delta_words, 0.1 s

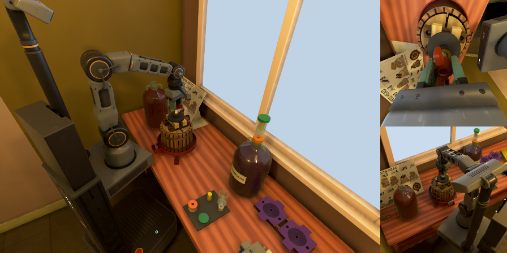R -66 554 898, 0 100 0, -64 0 -77, 34. Base. Camera 874, 1 61 79, 100 -2 0

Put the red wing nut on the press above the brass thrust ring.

R down 5 tipaway 0 close 34 B500500500
